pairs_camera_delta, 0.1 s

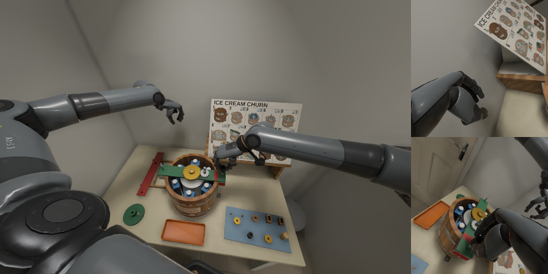R 75 128 576, -1 74 67, -98 -13 13, 13, tips 17 30 123, 25 61 124, 6 58 125, -14 43 56. L -155 -88 726, 1 72 69, -71 49 -50, 22, tips 17 -28 124, 25 -66 124, 6 -66 125, -13 -40 66. Base. Camera 747, 0 -74 -67

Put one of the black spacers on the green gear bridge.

R: position x=+0 y=+3 z=+4 rotation rx=+0.1 ry=+0.0 rz=+0.0 grip=-13 thumb thumb_x=+1 thumb_y=+9 thumb_z=-2 index index_x=+0 index_y=-5 index_z=-1 middle middle_x=+0 middle_y=-6 middle_z=-3 ring ring_x=+0 ring_y=+0 ring_z=+0 | L: position x=+0 y=+0 z=+0 grip=-1 thumb thumb_x=+0 thumb_y=+1 thumb_z=-1 index index_x=+0 index_y=+0 index_z=+0 middle middle_x=+0 middle_y=+1 middle_z=+0 ring ring_x=+0 ring_y=+0 ring_z=+0 | base forward=+0 left=+0 turn_left=+0.0
